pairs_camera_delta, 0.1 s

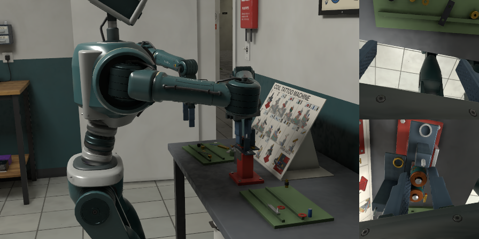R 210 64 1489, 3 98 21, -83 14 -54, 26. L 36 4 1770, 2 98 21, 17 21 -96, 110. Base. Camera 1379, -3 -98 -22

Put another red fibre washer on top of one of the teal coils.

R: position x=-1 y=-32 z=-10 rotation rx=+0.1 ry=-0.4 rz=-0.6 | L: position x=+0 y=+0 z=+0
